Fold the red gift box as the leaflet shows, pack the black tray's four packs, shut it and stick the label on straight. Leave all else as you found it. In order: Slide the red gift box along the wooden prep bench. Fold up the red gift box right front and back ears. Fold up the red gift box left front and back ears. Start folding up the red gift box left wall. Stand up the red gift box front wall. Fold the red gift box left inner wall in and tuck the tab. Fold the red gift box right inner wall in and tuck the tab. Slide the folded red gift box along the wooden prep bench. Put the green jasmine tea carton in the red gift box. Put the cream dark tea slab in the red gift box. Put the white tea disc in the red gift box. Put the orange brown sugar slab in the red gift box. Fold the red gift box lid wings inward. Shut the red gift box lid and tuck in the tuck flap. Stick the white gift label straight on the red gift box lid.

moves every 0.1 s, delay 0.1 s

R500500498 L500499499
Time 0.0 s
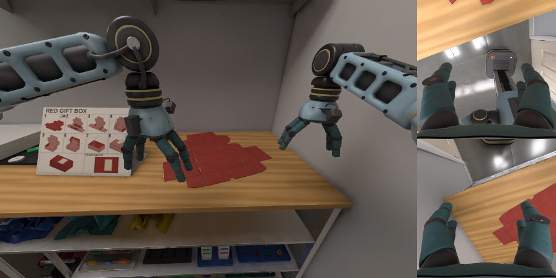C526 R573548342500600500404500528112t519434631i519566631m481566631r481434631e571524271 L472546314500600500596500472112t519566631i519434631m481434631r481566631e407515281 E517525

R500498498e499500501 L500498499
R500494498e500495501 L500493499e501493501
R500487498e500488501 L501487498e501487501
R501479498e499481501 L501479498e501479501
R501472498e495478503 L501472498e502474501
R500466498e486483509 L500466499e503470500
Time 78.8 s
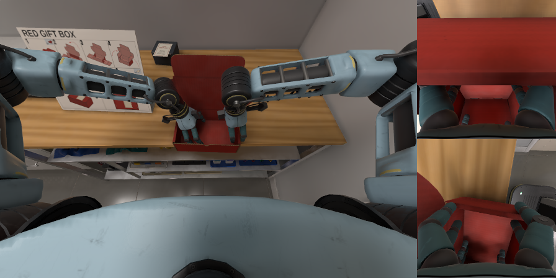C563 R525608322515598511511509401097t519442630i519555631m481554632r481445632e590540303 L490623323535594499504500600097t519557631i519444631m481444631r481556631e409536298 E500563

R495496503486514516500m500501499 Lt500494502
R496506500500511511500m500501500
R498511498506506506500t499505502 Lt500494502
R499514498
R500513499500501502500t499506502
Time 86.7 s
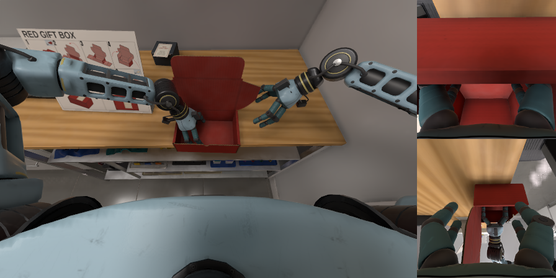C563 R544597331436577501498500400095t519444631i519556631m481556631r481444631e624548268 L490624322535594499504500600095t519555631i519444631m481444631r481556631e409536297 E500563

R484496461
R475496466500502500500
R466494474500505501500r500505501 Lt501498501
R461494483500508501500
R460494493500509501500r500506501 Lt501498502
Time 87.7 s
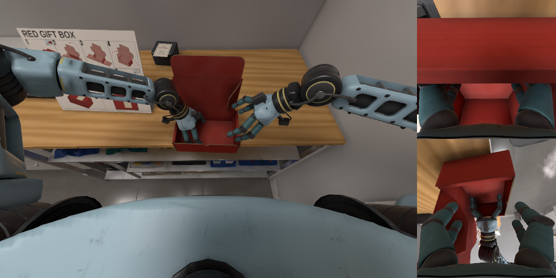C563 R523593316437577512481500402095t519444631i519556631m481556631r481446631e623545270 L490623322535594499504500600095t518556632i519444631m481444631r481556631e409535297 E500563

R529501496500491500500 Lt501498500
R542502499500488500500r500498500
R547505509500488500500r500497499 Li500508503
R542508515500490500500r500496499 L500501499500500502500
R530514512500493499500 L502482499500500511500
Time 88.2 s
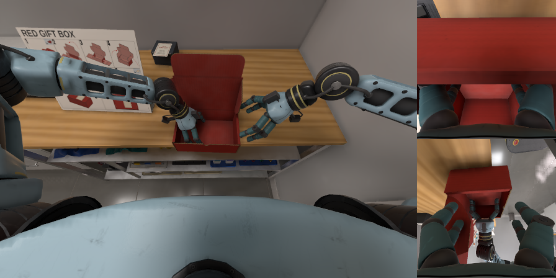C563 R534593316436577505492500400096t519444631i519556631m481556631r481447632e626547263 L490623322535594499504500600095t519556631i519444631m481444631r481556631e409536297 E500563

R519518505 L502461498501499519500
R512520499500499498500 L500442497502499523500t500501500i500500499
R508521496500500497500r500499500 L490441495502499519500i500495498
R505522496 L470455496501499508500i500493498e483475482
R502523499500500497500 L451472498499500496500e449494469
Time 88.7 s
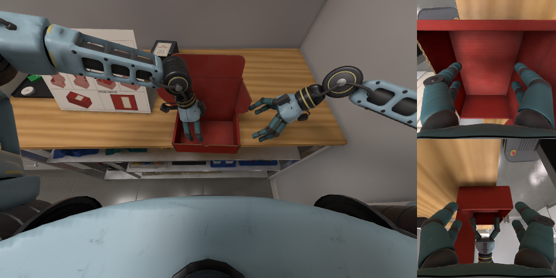C563 R543600318437577501498500400096t519444631i519556631m481556631r481445631e626548259 L489608321513599500503500600090t519555631i519449633m481444631r481556631e416523297 E500563

R498523501500500497500 L438486499498500486500i500497499
R495523502500500497500 L434498499498500480500
R493522502500500497500 L437510499499500475500
R493521503500500497500 L447525500499500473500
R492521503500501496500 L464542501499500472500
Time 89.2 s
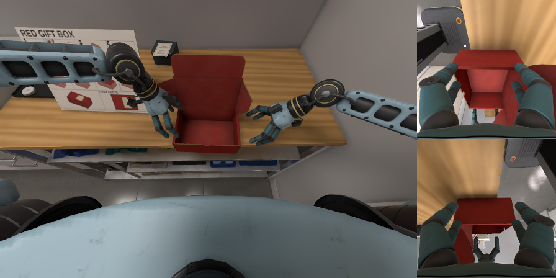C563 R543609318439579501498499400096t519444631i519556631m481556631r481444631e626550262 L470602321527596499503501600096t519556631i519444631m481444631r481556631e391529279 E500563

R493519503 L480547502499500476500
R495512502 L491535502500499485500
L496518501
R500501499
hold
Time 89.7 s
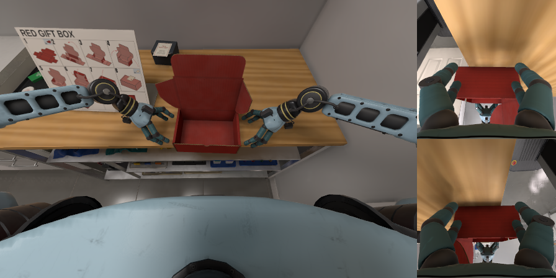C563 R540617320442582501497499400096t519444631i519556631m481556631r481444631e624551266 L459617322557582498503501600096t519556631i519444631m481444631r481556631e381544268 E500563

hold
hold
hold
hold
R501500499 L500499498
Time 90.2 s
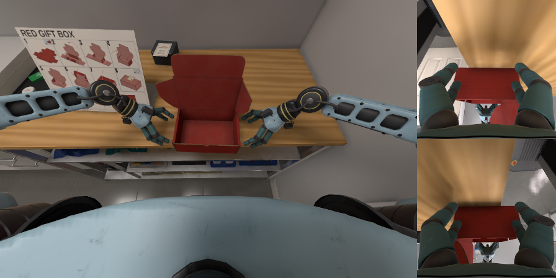C563 R540617320442582501497499400096t519444631i519556631m481556631r481444631e624551267 L458617322557582498503500600096t519556631i519444631m481444631r481556631e381544268 E500563

hold
hold
hold
R492501501 L508500500
R484501502500499500500 L514501500
R482501502e492498517 L516501500e507495512
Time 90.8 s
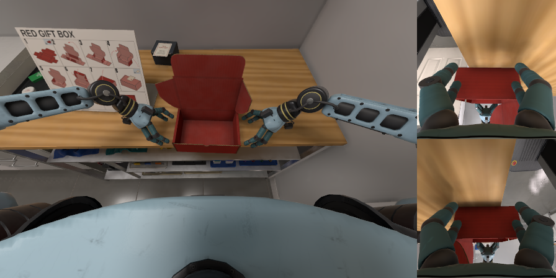C563 R540617320443582501497499400096t519444631i519556631m481556631r481444631e624551267 L459617322557582498503500600096t519556631i519444631m481444631r481556631e381544268 E500563

R485501501 L514501500e507495512
R492500500
R497499500 L504500500
R500499507 L506500505500500499500
R504500516500498500500m500500501 L509500513500499499500
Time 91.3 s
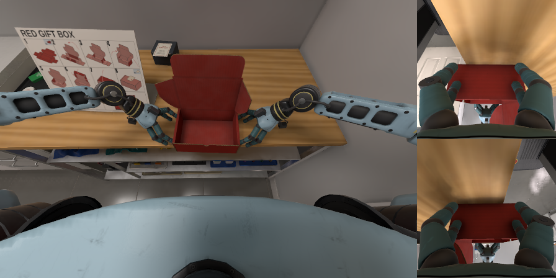C563 R536617321443582501498499400096t519444631i519556631m481556631r481444631e622551271 L463617322557582498502500600096t519556631i519444631m481444631r481556631e383542271 E500563

R509500529500497500500 L515500523500498500500m500500501
R512500538501497500500m500499501 L518500531500497500500
R512500538501497500500 L518499531
R510500532 L516499526
R505500519 L511499516501499500500
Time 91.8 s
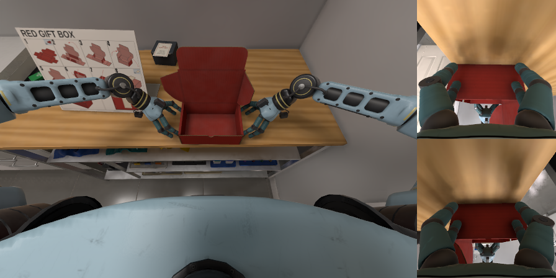C563 R539617331443582499500499400096t519444631i519556631m481556631r481444631e619551276 L467618330557582500500501600096t519556631i519444631m481443631r481556631e388542279 E500563

R501499509
Rm500499500
Lm500501500
R497500499 L503500499
hold
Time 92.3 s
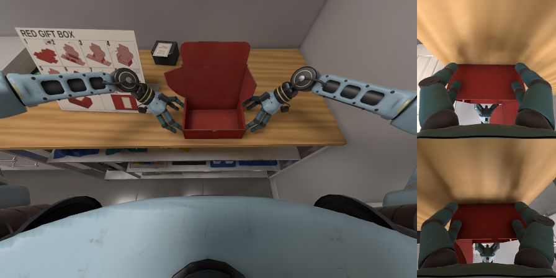C563 R542617338443582499502500400096t519444631i519556631m481557631r481444631e617552279 L469617336557582501498500600096t519556631i519444631m481444631r481556631e391542282 E500563

R506498498 L493494496500500501500
R523494496 L475484492500500504500
R538486493 L459472490500500509500r500499501
R544476488 L452461490500500514500
R543468485 L449459488500499516500r500499500
R540463483 L444467484499497514500r500500499
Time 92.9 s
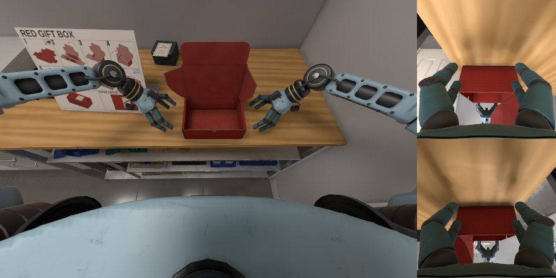C563 R552614336443582499501500400096t519444631i519556631m481556631r481444631e621551272 L459610333550586501498500600096t519556631i519444631m481444631r481556632e386539275 E500563

R535464484 L439478480498495511500
R528470486 L436487477498494509500r500501500
R520478490 L435492475497494508500
R511488494 L434494474497494507500
L435494473498494506500
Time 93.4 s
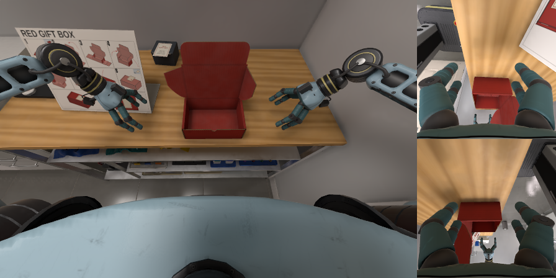C563 R566601331443582499501500400096t519444631i519556631m481556631r481444631e626548261 L434601326536593503491501600096t519556631i519444631m481444631r481556631e377540258 E500563

L435495473498493506500
L435495473498493506500
L434495473497493507500
L434495473497494507500
L435495473498494507500e503521471
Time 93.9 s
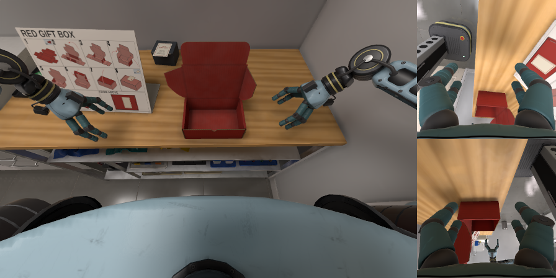C563 R567599330443582499502500400096t519444631i519556631m481556631r481444631e627548260 L407598315529596503482502598096t519556631i519444631m481444631r481556631e374550239 E500563

L435495473498494507500
L435494473498493506500
L435495473497493506500
L435495473497493506500
L435495473498493507500
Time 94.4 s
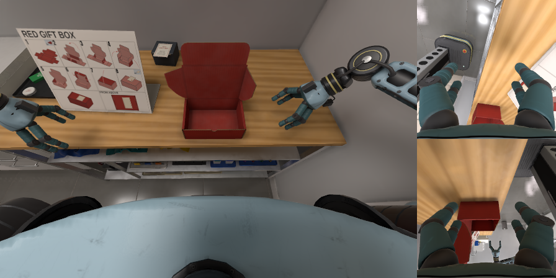C563 R567600331443582499502500400096t519444631i519556631m481556631r481444631e627548260 L383597306521598504473502596096t519556631i519444631m481444631r481556631e376558228 E500563

L435495473498493507500
L435494472498493507500
L435494473498494507500
L435494473498494507500
L435495473498494507500
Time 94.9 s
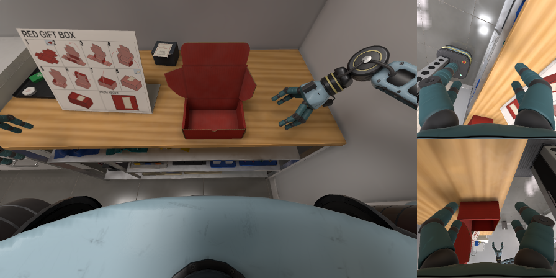C563 R567600331443582499502500400096t519444631i519556631m481556631r481444631e627548260 L353595294512599503463502593096t519556631i519444631m481444631r481556631e376558224 E500563

L436495473498493507500e497494509
L436494473498493507500e497493513
L441494475498494506500
L451495479498495506500
L466497484
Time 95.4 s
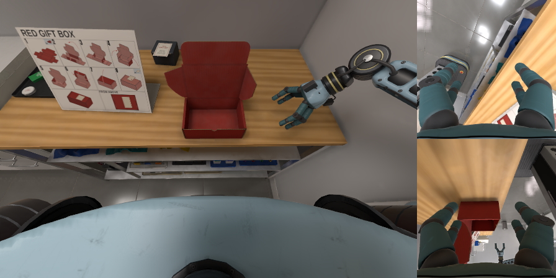C563 R567599331443582499502500400096t519444631i519556631m481556631r481444631e627548260 L326592283504600501454501589096t519556631i519444631m481444631r481556631e375554228 E500563

L482498490499498503500
hold
hold
hold
hold
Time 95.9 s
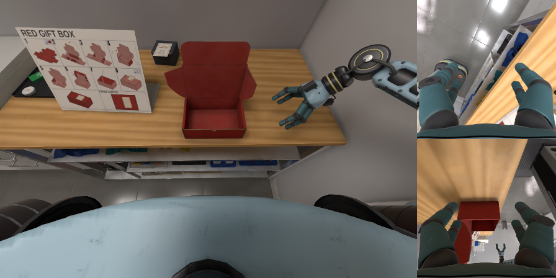C563 R567599331443582499502500400096t519444631i519556631m481556631r481444631e627548260 L317591279501600500451501587096t519556631i519444631m481444631r481556631e375552232 E500563

hold
hold
R501499499
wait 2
B500502498
B500508494
R501500499 B499517488
B499526481
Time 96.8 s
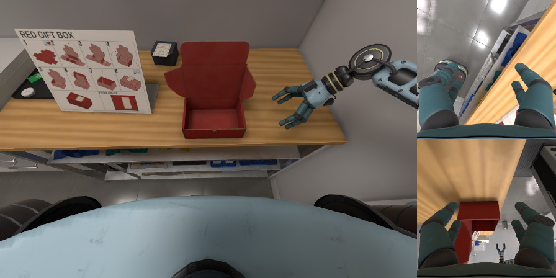C563 R567599331443582499502500400096t519444631i519556631m481556631r481444631e626548260 L317591279500600500451501587096t519556631i519444631m481444631r481556631e374552231 E500563

B499535474
B499543469
B498549465
B498553461
B499558457
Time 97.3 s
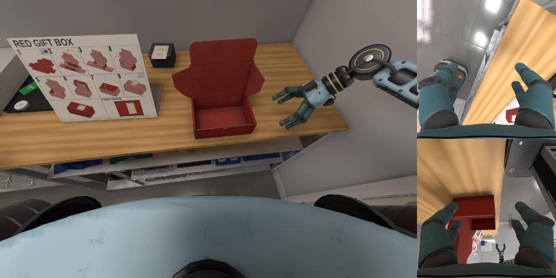C563 R567599331443582499502500400096t519444631i519556631m481556631r481444631e629548262 L317591279500600500451501587096t519556631i519444631m481444631r481556631e377552230 E500563

B499561455
B499563454
B499563453
B499562454
B499559456
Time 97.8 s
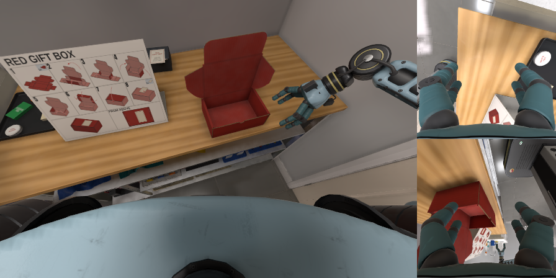C563 R567599331443582499502500400096t519444631i519556631m481556631r481444631e630548263 L317591279501600500451501587096t519556631i519444631m481444631r481556631e378552230 E500563

B499556459
B499551462
B499545467
B499538472
B499530478
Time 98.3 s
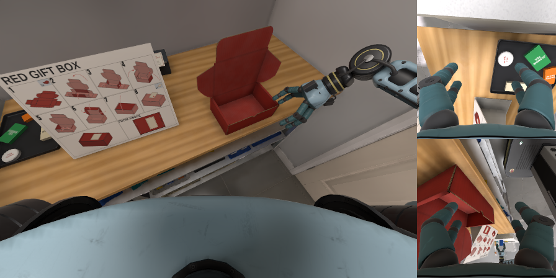C563 R568599331443582499502500400096t519444631i519556631m481556631r481444631e628548260 L318592279501600499451501587096t519556631i519444631m481444631r481556631e375552232 E500563

B499521484
B499513490
hold
hold
hold
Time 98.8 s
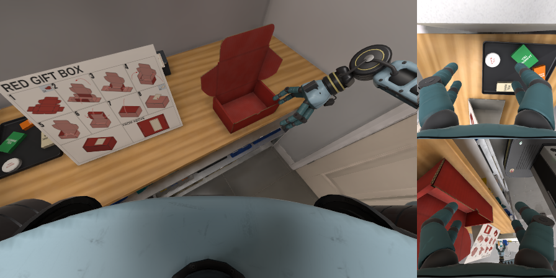C563 R568599331443582499502500400096t519444631i519556631m481556631r481444631e627548260 L318591279501600500451501587096t519556631i519444631m481444631r481556631e375552231 E500563

hold
hold
hold
hold
hold
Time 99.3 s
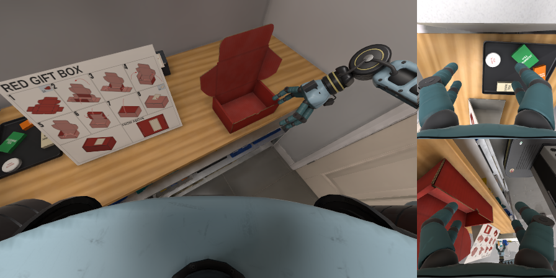C563 R567599331443582499502500400096t519444631i519556631m481556631r481444631e627548260 L317591279501600500451501587096t519556631i519444631m481444631r481556631e375552231 E500563

L503502510500488500500t499499500i500502500m500502500r500498500
L505505521500475500500t499489500i500512500m500511500r500488500
L506507530500466500500m500511500
L507508533500463501500t500489500i500512500m500511500r500489500
L507508534500463501500t500500499i500501500m500501500r500499500
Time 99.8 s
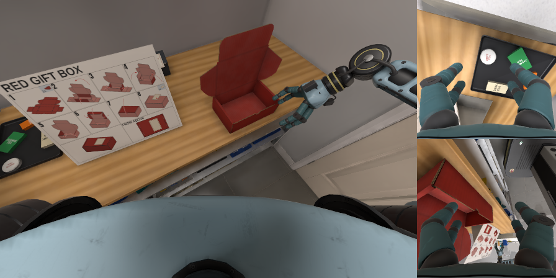C563 R567599331443582499502500400096t519444631i519556631m481556631r481444631e627548260 L318593286501600499430501571077t518546631i519453631m481453631r481547631e374550235 E500563

L507507533501462501500t500492500i500514500m500513500r500487500
L507507533501462500500t500496500i500504500m500504500r500496500
L507507532501463500500t500495500i500504500m500504500r500496500
L506507528500468500500t500491499i500513498m500513498r500487498
L505505522500475500500t500499500i500499500m500500499r500500499
